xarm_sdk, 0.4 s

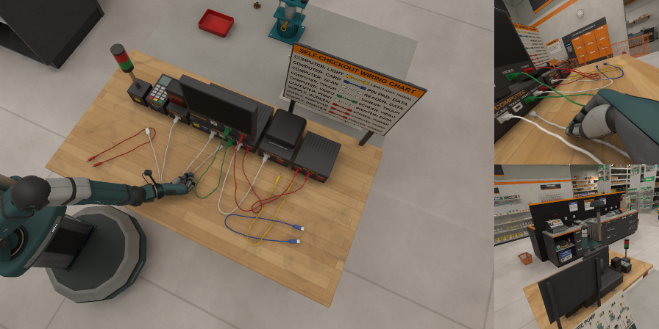R 514 519 861, 5 87 -49, 100 -6 0, 0, tips 17 42 125, 17 52 126, 7 44 74. Base. Camera 901 252 2088, -15 31 -94, 91 42 0
arm.set_servo_cartesian([513.8, 519.1, 860.6, -179.7, -60.7, 86.3])
arm.set_gripper_position(0)
arm.move_thumb(17.1, 42.0, 125.5)
arm.move_index(17.0, 52.0, 125.7)
arm.move_middle(6.6, 43.7, 74.0)
base.move(0.0, 0.0, 0.0)

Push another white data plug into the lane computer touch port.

arm.set_servo_cartesian([510.1, 458.7, 859.7, -179.7, -59.8, 83.0])
arm.set_gripper_position(5)
arm.move_thumb(17.1, 62.2, 116.7)
arm.move_index(20.5, 31.5, 116.7)
arm.move_middle(6.6, 43.7, 71.0)
